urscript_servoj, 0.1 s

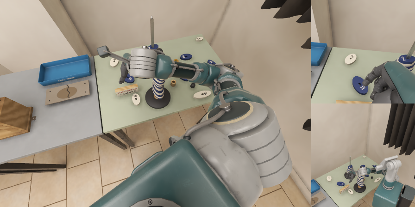R joints 34 50 -40 138 26 -94 101, 475 -122 234, 27 40 -88, 83 -56 0, 40, tips 16 9 124, 15 85 125, 7 43 74, -10 40 66, -21 39 60. Torso joints 714. Base. Head -34 63. Camera 104 -40 655, 37 -25 -89, -57 -82 0
servoj([0.5944, 0.8660, -0.6974, 2.4142, 0.4486, -1.6402, 1.7681])
rq_move(149)
set_thumb([0.016, 0.009, 0.124])
set_index([0.015, 0.085, 0.125])
set_middle([0.007, 0.043, 0.074])
set_ring([-0.010, 0.040, 0.066])
set_little([-0.021, 0.039, 0.060])
set_torso([0.714])
set_base([0.000, 0.000, 0.0000])
set_head([-0.6013, 1.1006])

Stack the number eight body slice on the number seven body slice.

servoj([0.5179, 0.7431, -0.8465, 2.3949, 0.1483, -1.8106, 1.9710])
rq_move(150)
set_index([0.015, 0.084, 0.125])
set_middle([0.007, 0.043, 0.073])
set_ring([-0.010, 0.040, 0.065])
set_torso([0.713])
